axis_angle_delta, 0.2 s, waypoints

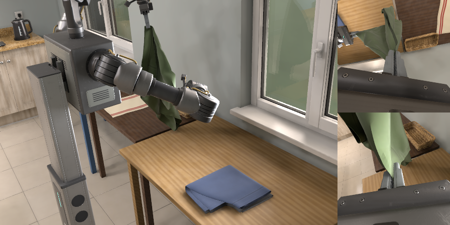R 518 3 1083, 20 87 -46, 98 -22 0, 3. L 526 242 1423, 8 -7 -99, 48 88 -2, 3. Base. Camera -437 -1485 1836, 47 77 -43, 83 -55 -8

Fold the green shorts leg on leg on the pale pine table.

right position: -0.9 -3.2 2.4; rotation: -0.92 0.14 0.36 7.0; gripper: 0.5
left position: -0.6 -0.3 -0.4; rotation: 0.14 -0.03 -0.99 7.1; gripper: 0.0
base: 0.0 0.0 0.0
